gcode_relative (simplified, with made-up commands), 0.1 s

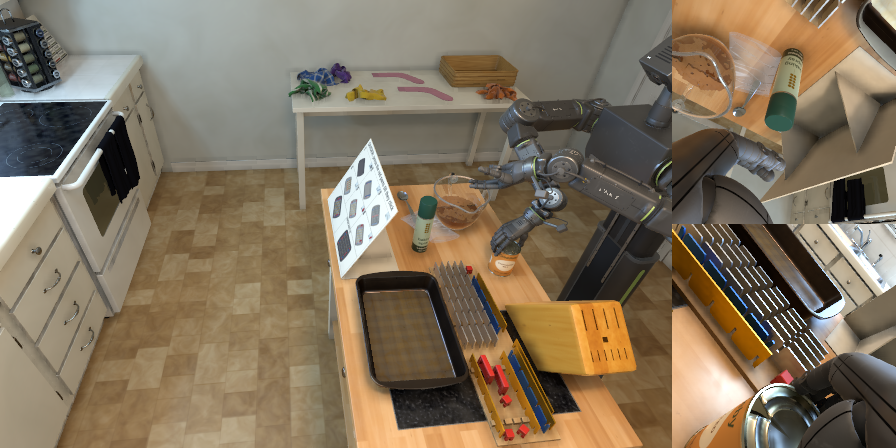R 463 98 998, 1 -5 -100, 99 13 0, 69, tips 12 2 105, 17 86 105, 3 81 106, -10 79 102, -23 79 90. L 655 115 1301, 93 -36 -1, 21 53 82, 81, tips 13 11 103, 20 -89 104, 5 -90 105, -9 -34 55, -18 -33 51. Base. Camera 1193 942 1894, -15 -75 -64, -98 18 3

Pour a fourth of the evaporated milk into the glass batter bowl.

T1 G91 G1 X0.0 Y0.0 Z0.0 A0.0 B0.0 C0.0 S54.7
T1 M100 (thumb) -0.5 -18.0 2.0
T1 M100 (index) 0.5 9.0 -1.5
T1 M100 (middle) -0.5 8.0 0.5
